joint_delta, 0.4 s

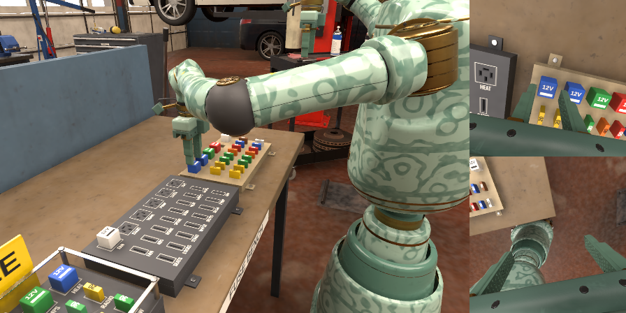R joints 141 61 -101 132 -98 118 -149, 330 -241 300, 0 0 -100, 0 -100 0, 110. L joints 85 33 -82 86 113 -109 87, 548 178 68, 0 0 -100, 1 -100 0, 36. Torso joints 290. Base. Camera 172 838 427, 33 -84 -43, -93 -36 -1

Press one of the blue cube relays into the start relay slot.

L474495500488466525480500 B500500500
